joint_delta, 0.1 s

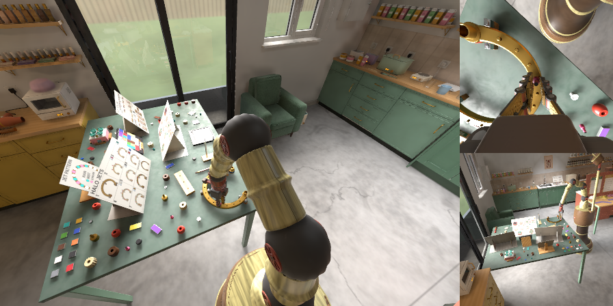R joints -2 14 38 104 0 23 141, 498 21 66, 1 0 -100, -66 76 0, 14. Torso joints 277. Base. Camera 50 160 950, 64 -29 -72, -41 -91 0

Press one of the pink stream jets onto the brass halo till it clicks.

R500499502501493494512513 B500500500
